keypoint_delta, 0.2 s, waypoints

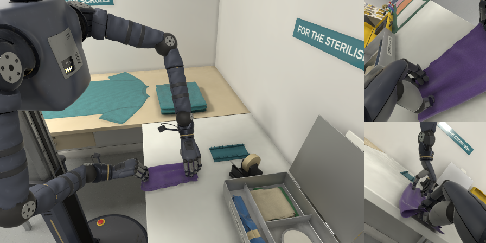R -163 730 699, 62 77 17, 74 -64 21, 0, tips 15 36 126, 21 51 126, 4 50 127, -12 47 122, -27 49 110. L 10 745 740, 0 100 -2, -20 2 98, 34, tips 15 -24 124, 21 -72 125, 4 -73 125, -12 -67 121, -28 -69 109. Base. Camera 1611, -1 56 83, 100 1 0

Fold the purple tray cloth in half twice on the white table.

R500501500t501513496i499492498m500495498r500500500l500500500 L500502501498500504500501495t500502501i500500500m500499500r500500500l500500500 B500500500
